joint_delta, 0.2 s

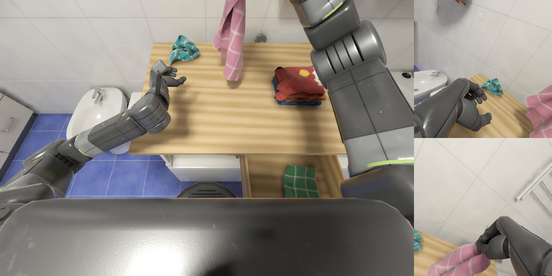R joints 88 11 -50 87 18 -102 52, 622 -76 1201, 41 -9 -91, 89 -19 42, 0, tips 14 42 125, 22 49 125, 4 48 126, -13 47 121, -28 49 109. L joints 40 37 -58 132 -11 -86 136, 488 98 976, 69 -56 -47, -65 -76 -4, 28, tips 15 -25 125, 21 -68 126, 4 -68 125, -12 -68 121, -27 -71 109. Torso joints 284. Base. Head 0 62. Camera 79 1 1352, 43 0 -90, 0 -100 0

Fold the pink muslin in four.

R523499485497521482520500t502513495i499494497m500496497r500501500l500500500 L486480496495458487528500t500500500m500500500r500500500l500500500 B500500500
